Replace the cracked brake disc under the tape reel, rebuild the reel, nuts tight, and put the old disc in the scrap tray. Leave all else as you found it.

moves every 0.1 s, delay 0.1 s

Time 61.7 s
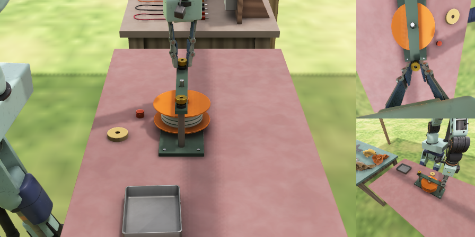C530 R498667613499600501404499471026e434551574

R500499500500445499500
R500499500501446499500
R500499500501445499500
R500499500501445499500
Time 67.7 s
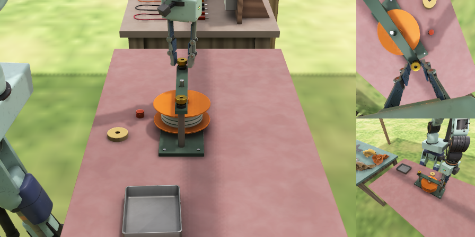C530 R498667613500600501409500542037e429552580

R500500501500537500463
R500500500500521500500
R500500500500508500500
R500500500500501500500
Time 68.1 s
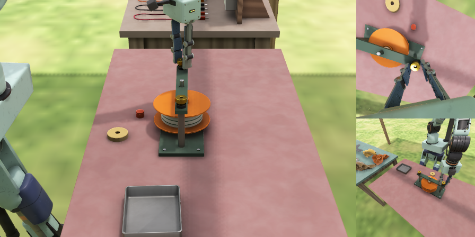C530 R498667613500600501445500583029e427553583

R500500500500496500500
R500500500500480500500
R500500500500464499500
R500500500500452499500e509495485
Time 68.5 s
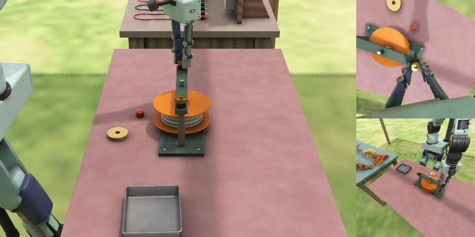C530 R498667613500600501436500577026e427553583

R500500500500448499500
R500500500500446499500
R500500500500445499500
R500500500500444499500
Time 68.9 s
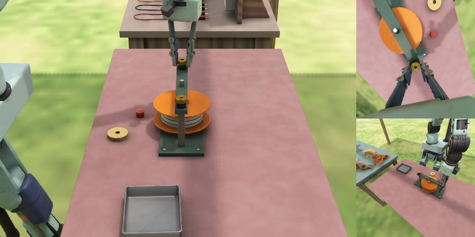C530 R498667613499600501401499512026e432552577

R500500500500444498500
R500500500501446498500
R500500500501446499500
R501500500501445499500
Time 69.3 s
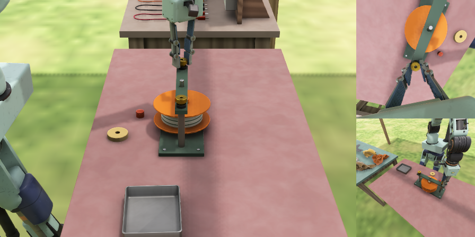C530 R498667613498600500424499435026e436551572

R501500500501445499500
R501499500501445499500
R501499500501445499500
R501499500502445499500
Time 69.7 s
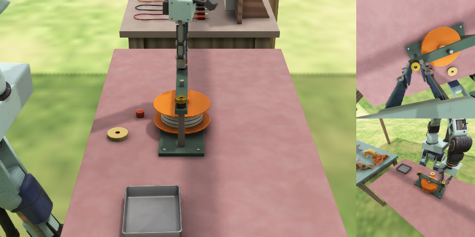C530 R498667613498600498497498400026e440552567

R501499500502446499500
R501499500501445500500
R501499500501446500500
R501499500501444500500
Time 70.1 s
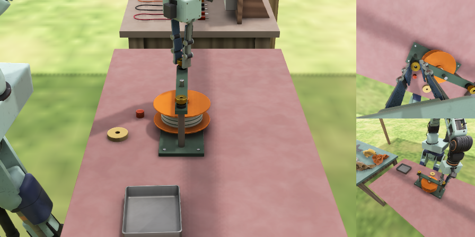C530 R498667613500600498571499430026e443552562

R501499500501445500500
R501499500501446500500
R501499500501445500500
R500499500500446500500
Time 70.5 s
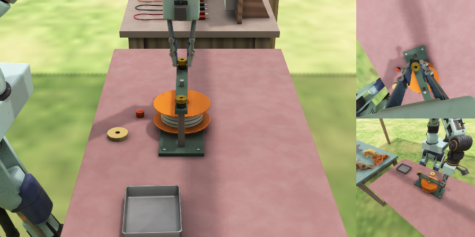C530 R498667613500600499600500505026e447553556

R500499500500445500500
R500499500500445500500
R500499500500445500500
R500499500500445500500e512510485
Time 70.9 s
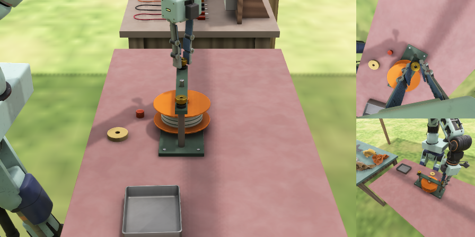C530 R498667613501600499564500577026e451556550

R500499500500444500500
R500499500500444500500
R500499500500446500500
R500499500500453499500
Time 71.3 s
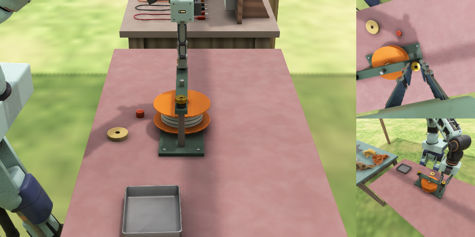C530 R498667613500600500487500599026e456560544

R500499500500463499500
R500499500500479500500
R500499499500493500500
hold
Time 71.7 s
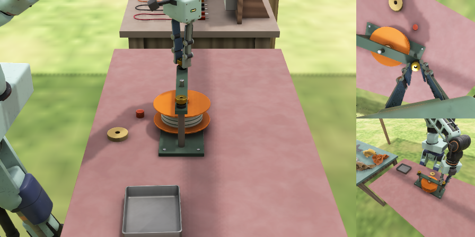C530 R498667613500600501437499578026e459563541

hold
R500500500500500500511
R500500500500504500500
R500500500500519500500
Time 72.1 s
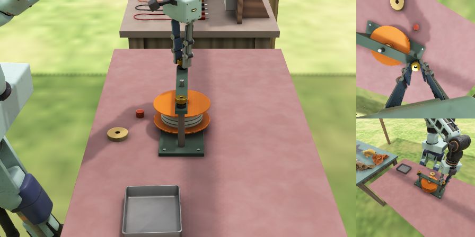C530 R498667613500600501437500578030e459563541

R499500500500535500500
R499500500500547500500
R500500500500552500500
R500500500500554500500
